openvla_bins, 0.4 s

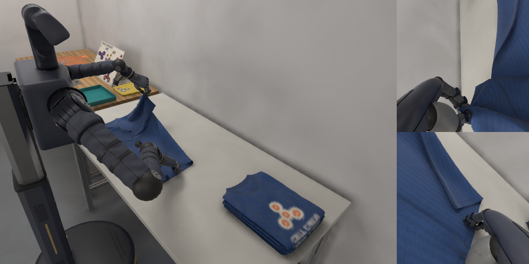R -158 204 1295, -6 86 51, 69 -33 65, 96, tips 15 -12 123, 21 106 124, 4 108 125, -13 107 122, -28 104 102. L -320 -229 1612, 9 52 85, -96 -20 22, 0, tips 17 -44 122, 22 -57 125, 8 -53 123, -10 -43 56, -22 -42 51. Base. Camera 876, 5 -85 -52

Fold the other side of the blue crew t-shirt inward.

123 134 118 127 135 132 255 128 128 128 128 128 128 128 127 128 128 128 128 128 128 128 128 128 128 128 128 128 0 128 128 128 128 128 128 128 128 128 128 128 128 128 128 128 128 128 128
